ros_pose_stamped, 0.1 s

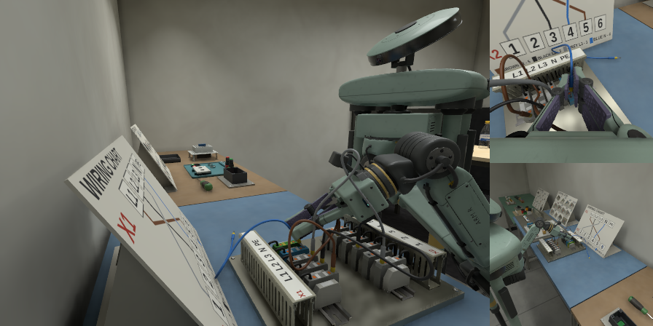R 726 20 97, 56 -61 -56, -74 -67 -1, 6. Base. Camera 1086 266 307, -67 -72 -19, -73 68 -2
pose: {position: {x: 0.7256, y: 0.0203, z: 0.0968}, orientation: {x: 0.806, y: -0.361, z: 0.429, w: 0.188}}
gripper: {position: 0.0064}
base: {forward: 0.0000, left: 0.0000, turn_left: 0.000}

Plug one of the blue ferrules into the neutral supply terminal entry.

pose: {position: {x: 0.7199, y: 0.0260, z: 0.0958}, orientation: {x: 0.810, y: -0.361, z: 0.422, w: 0.187}}
gripper: {position: 0.0003}
base: {forward: -0.0002, left: 0.0002, turn_left: 0.001}
